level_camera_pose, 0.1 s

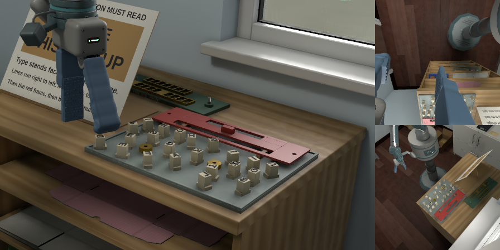R -148 338 859, 0 100 0, -59 0 81, 90. Base. Camera 576, 2 37 93, 100 -6 0
R463584465500600500441500581090 B500500500

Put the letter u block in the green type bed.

R463585465 B533502500
